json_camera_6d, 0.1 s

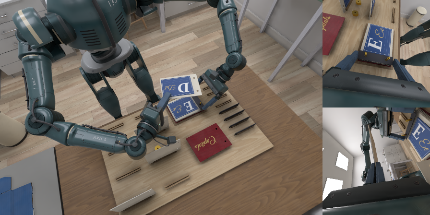R 22 -38 612, 47 -78 42, 7 50 86, 3. L 166 -43 768, -58 64 51, -41 -77 49, 99. Base. Camera 700, -8 -50 -86
{"right": {"position": [0.022, -0.038, 0.612], "rotation": [0.879, 0.374, -0.295, 0.074, 0.505, 0.860], "gripper": 0.003}, "left": {"position": [0.166, -0.043, 0.768], "rotation": [-0.702, -0.070, -0.709, -0.415, -0.769, 0.487], "gripper": 0.099}, "base": [0.000, 0.000, 0.000]}

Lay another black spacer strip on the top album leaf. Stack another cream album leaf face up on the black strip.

{"right": {"position": [0.022, -0.039, 0.612], "rotation": [0.879, 0.374, -0.295, 0.074, 0.504, 0.860], "gripper": 0.000}, "left": {"position": [0.166, -0.043, 0.769], "rotation": [-0.703, -0.069, -0.708, -0.415, -0.768, 0.487], "gripper": 0.093}, "base": [0.000, 0.000, 0.000]}
